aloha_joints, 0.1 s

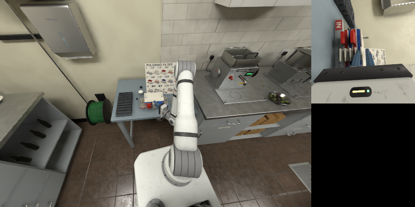R joints 18 62 134 -47 -99 79, 546 7 948, 89 46 -3, 3 0 100, 13. Torso joints 594. Base. Camera -2 132 1620, 62 -15 -77, -23 -97 0
[0.322, 1.074, 2.347, -0.814, -1.736, 1.381, 0.12, 0.594, 0.000, 0.000, 0.000]

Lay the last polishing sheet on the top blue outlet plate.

[0.334, 1.078, 2.389, -0.833, -1.765, 1.344, 0.16, 0.594, 0.000, 0.000, 0.000]
